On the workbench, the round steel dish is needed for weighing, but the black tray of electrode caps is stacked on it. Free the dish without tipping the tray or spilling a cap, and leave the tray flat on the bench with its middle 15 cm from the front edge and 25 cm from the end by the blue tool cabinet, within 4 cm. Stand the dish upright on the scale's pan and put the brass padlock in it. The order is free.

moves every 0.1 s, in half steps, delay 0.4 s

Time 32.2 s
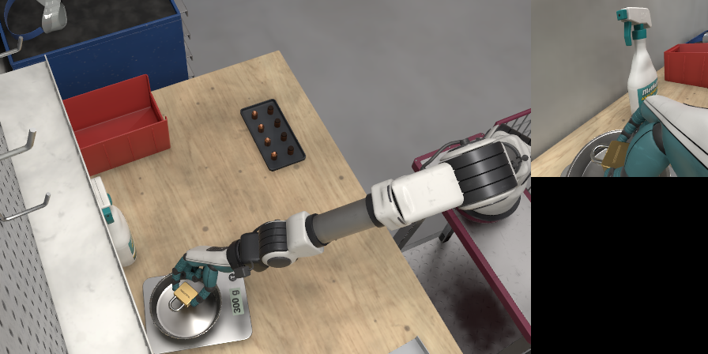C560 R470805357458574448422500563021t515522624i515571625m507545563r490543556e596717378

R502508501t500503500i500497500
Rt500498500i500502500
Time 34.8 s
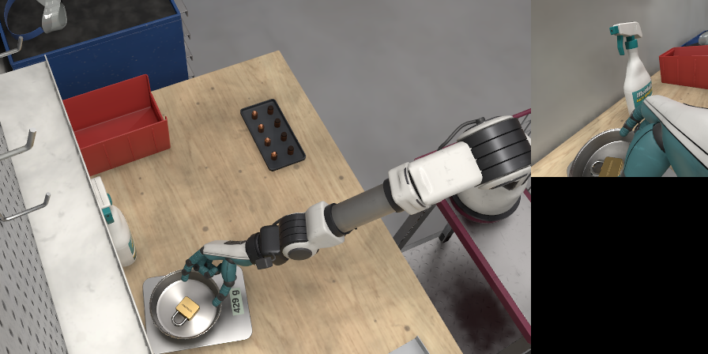C560 R481797359455569444422500562046t515505624i515589626m507544574r490540566e602709384

R530486513
R514492505
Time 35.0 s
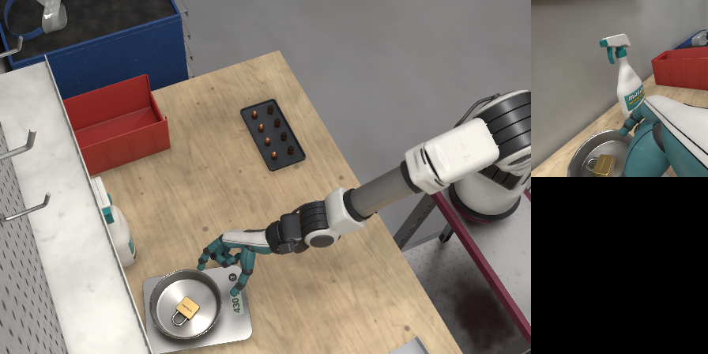C560 R489793363453565441422500562047t515504624i515589626m507544574r490540566e608702391

hold
hold
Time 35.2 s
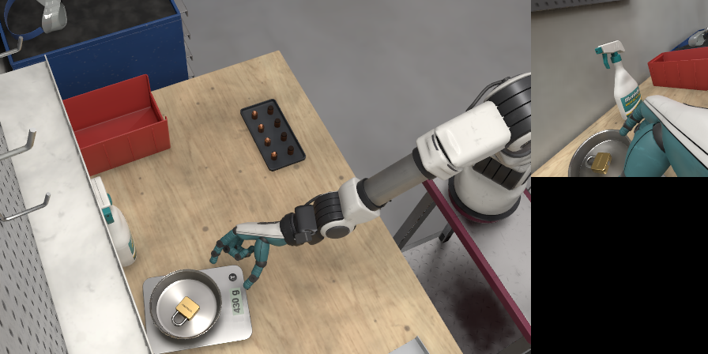C560 R495790366452562438421500562047t515504624i515589626m507544574r490540566e612698397

hold
hold
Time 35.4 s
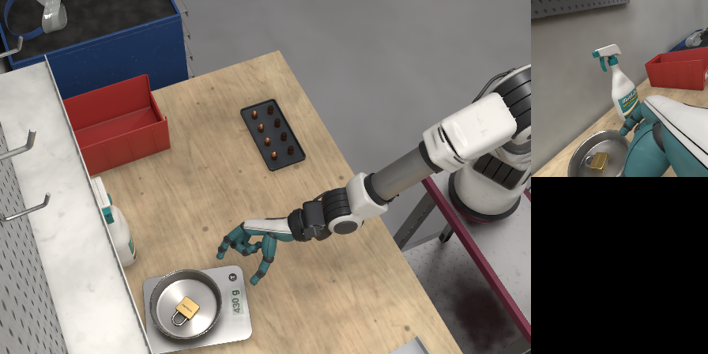C560 R497789367451561438422500562047t515504624i515589626m507544574r490540566e615696400

hold
hold
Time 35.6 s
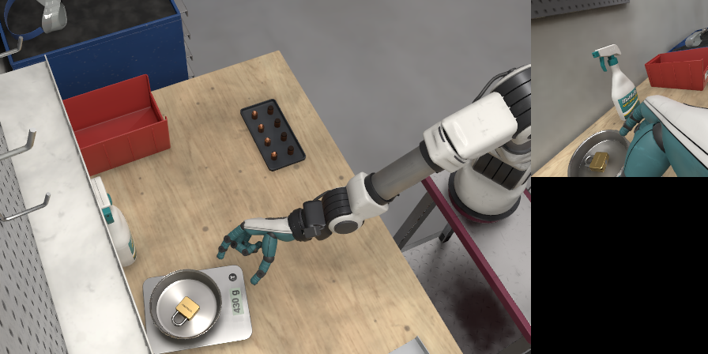C560 R497789367451561438422500562047t515504624i515589626m507544574r490540566e615696400

hold
hold
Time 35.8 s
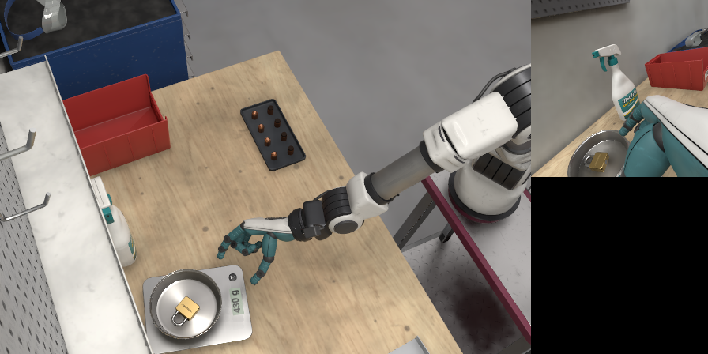C560 R497789367451562438421500562047t515504624i515589626m507544574r490540566e615696400

hold
hold
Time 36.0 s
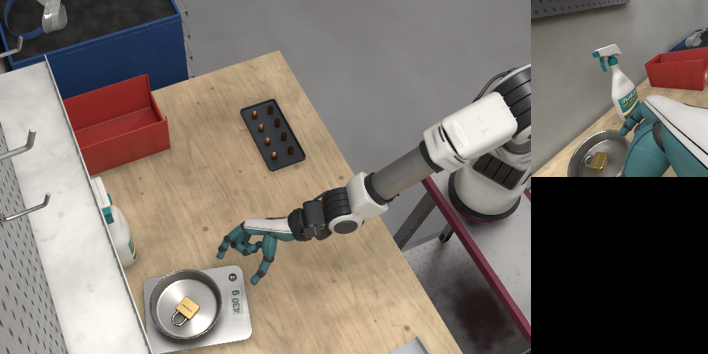C560 R497789367451562438421500562047t515504624i515589626m507544574r490540566e615696400

hold
hold
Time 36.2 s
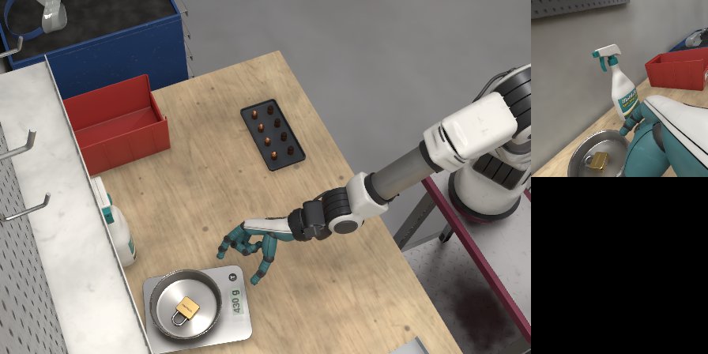C560 R497789367451562438421500562047t515504624i515589626m507544574r490540566e615696400

done
